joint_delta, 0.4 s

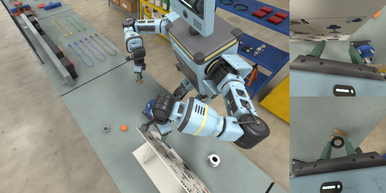R joints 103 43 -88 130 81 -91 120, 365 -151 58, 1 1 -100, -55 -83 -1, 40. L joints 133 62 -98 107 -79 97 -137, 465 343 199, 0 1 -100, -2 -100 -1, 76. Torso joints 437. Base. Camera 653 604 882, -24 -55 -80, -92 40 0

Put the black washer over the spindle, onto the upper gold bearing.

R568351535434584458588490 B500500500
